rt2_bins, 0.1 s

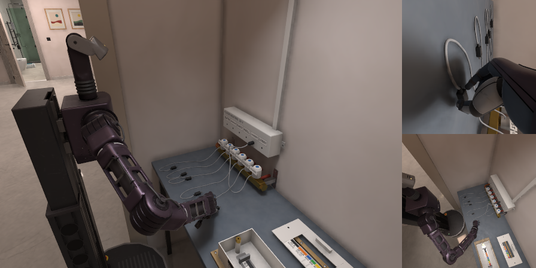R 445 -229 16, 64 7 -77, -11 99 1, 11, tips 13 22 104, 13 56 105, 6 36 62, -9 34 55, -18 33 50. Base. Camera 85 -904 746, 37 82 -44, 91 -42 -2

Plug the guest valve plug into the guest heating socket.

0 128 128 128 128 128 128 247 128 133 127 129 123 127 128 128 126 128 128 126 128 128 126 128 128 128
